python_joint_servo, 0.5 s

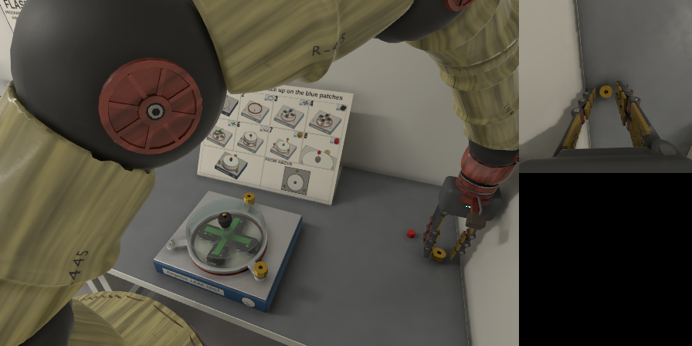R joints 27 44 25 67 0 44 -41, 660 -312 820, 0 1 -100, -24 97 1, 42. Torso joints 234. Base. Camera 66 -241 1393, 65 45 -61, 56 -83 -3
arm.servo_j([0.463, 0.767, 0.436, 1.163, 0.008, 0.774, -0.709])
arm.gripper.move(0.042)
torso.move(0.234)
base.move(0.000, 0.000, 0.000)

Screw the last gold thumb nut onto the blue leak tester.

arm.servo_j([0.462, 0.777, 0.442, 1.161, 0.005, 0.755, -0.705])
